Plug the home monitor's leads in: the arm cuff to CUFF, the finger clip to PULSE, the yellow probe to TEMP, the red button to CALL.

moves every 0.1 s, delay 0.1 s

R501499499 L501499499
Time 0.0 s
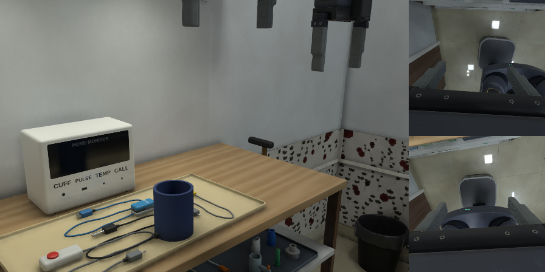C515 R560519425500600500578500563110e638464414 L508502369500600500577500563110e567461322

B504501494
B516502480
B530503461
B540503448
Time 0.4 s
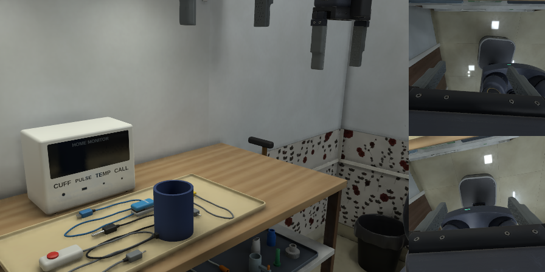C515 R561518429500600500580500560110e638464415 L506501375500600500580500560110e565461325

B544504442
L501500501 B542504446
B534503456
B520502474
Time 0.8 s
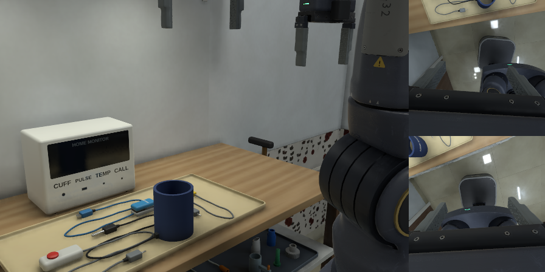C515 R561519451500600500588500547110e636464424 L499502407500600500588500547110e550461346

hold
hold
hold
R500501502
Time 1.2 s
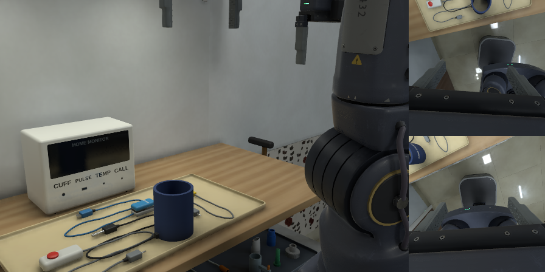C515 R563518454500600500590500544110e636464427 L499501411500600500590500544110e547461353

hold
hold
hold
hold
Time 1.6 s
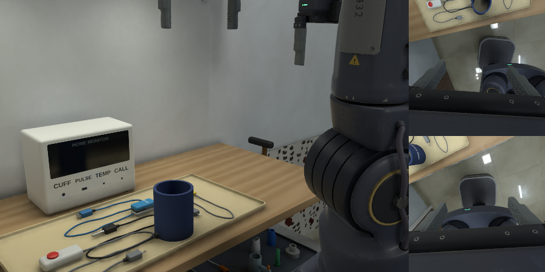C515 R563519455500600500590500544110e636464427 L498502412500600500590500544110e546461353

Le489501493
Le479503487
Le477504486
Le479504488
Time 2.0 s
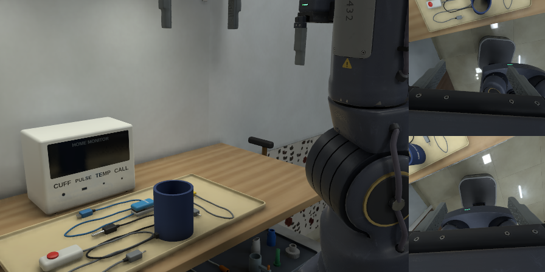C515 R563519455500600500590500544110e636464427 L498502412500600500590500544110e542462350

Le481504491
Le484504493
Le487503494
Le489503496
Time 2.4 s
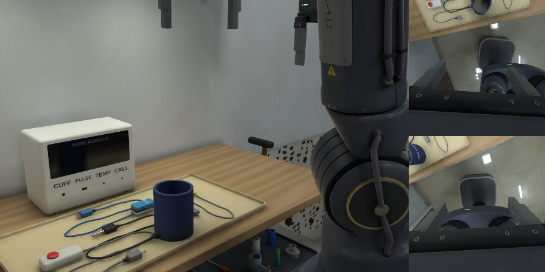C515 R563519455500600500590500544110e636464427 L498502412500600500590500544110e534464346

hold
Le492503497
hold
Le493502498
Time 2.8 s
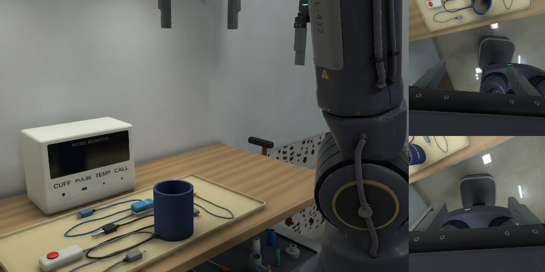C515 R563519455500600500590500544110e636464427 L498502412500600500590500544110e531465344

hold
Le494501498
hold
L501500500500500500460
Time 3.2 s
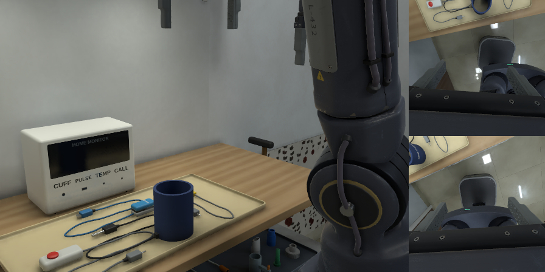C515 R563519455500600500590500544110e636464427 L498502412500600500590500544110e528465343

L498504501501497500460
L495511504502493501460
L489523509503487502500
L482535514504480503460
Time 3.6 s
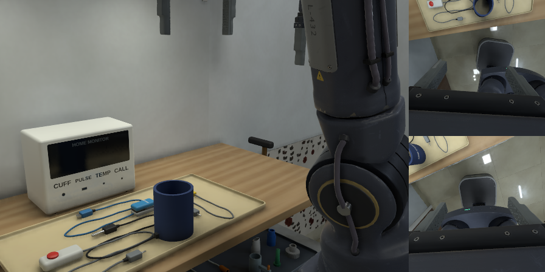C515 R563519455500600500590500544110e636464427 L496505414499600501586500551099e528465343

L477544517505475504460
L474549519505471505460
L472552520505470506468
L471553520505469507500
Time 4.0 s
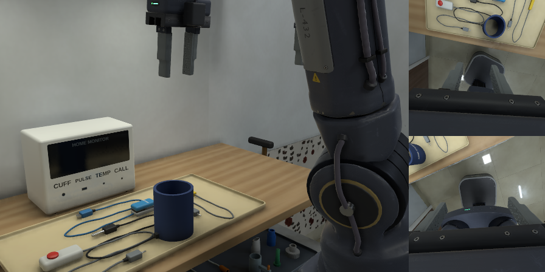C515 R563519455500600500590500544110e636464427 L486525421492600506561500579041e525466346

L471553520504469508500e479506523
L471552520503470508500
L472552520503470508500
L472552518502470508500
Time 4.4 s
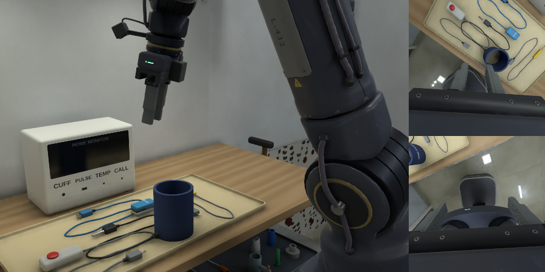C515 R563519455500600500590500544110e636464427 L473547430479598504521501598031e515469356

L472553518501469508500
L472552519500469508500
L472552518499469508500
L472552518498470508500
